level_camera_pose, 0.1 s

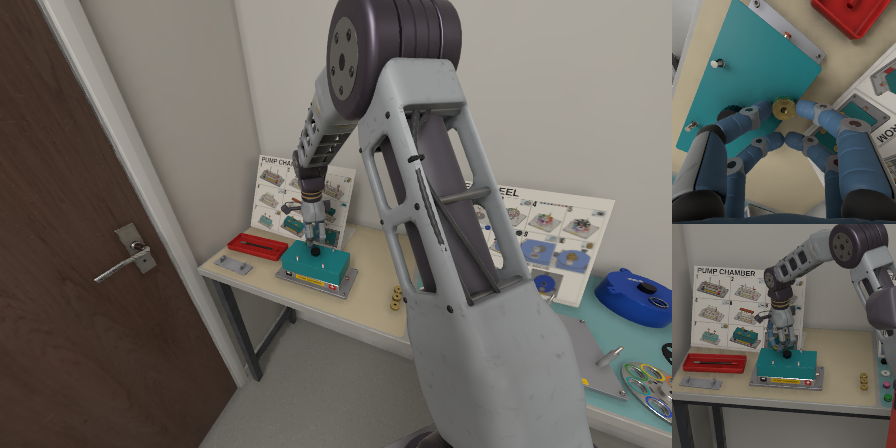R -68 441 588, 0 100 1, -25 -1 97, 24, tips 18 -20 146, 18 20 146, -18 8 142, -18 -7 142. Base. Head -18 33. Camera 541, 0 54 84, 100 0 0
R483610397500600501475499597024t500500500i500500500m500500500r500500500 B500500500 E500500

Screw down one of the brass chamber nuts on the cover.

R483610397500600501475500597029t500497500i500503500m500503500r500497500 E501500
